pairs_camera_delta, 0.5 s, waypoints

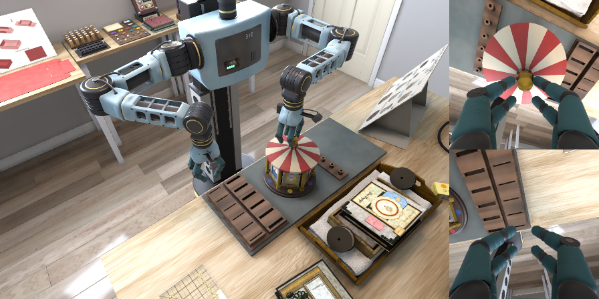R -52 73 906, 7 70 71, -91 34 -24, 22, tips 19 -19 131, 19 19 131, -19 19 131, -19 -19 131. L 216 -40 956, 8 70 71, -53 63 -57, 26, tips 19 21 131, 19 -21 131, -19 -21 131, -19 21 131. Base. Camera 870, -7 -70 -71

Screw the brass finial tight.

R: position x=+0 y=+0 z=+0 index index_x=+0 index_y=+1 index_z=+0 middle middle_x=+0 middle_y=+0 middle_z=+0 ring ring_x=+0 ring_y=+0 ring_z=+0 | L: position x=+0 y=+16 z=-15 rotation rx=-5.2 ry=-48.1 rz=-48.6 grip=-1 thumb thumb_x=+0 thumb_y=+1 thumb_z=+0 index index_x=+0 index_y=+0 index_z=+0 middle middle_x=+0 middle_y=+1 middle_z=+0 ring ring_x=+0 ring_y=+0 ring_z=+0 | base forward=+0 left=+0 turn_left=+0.0
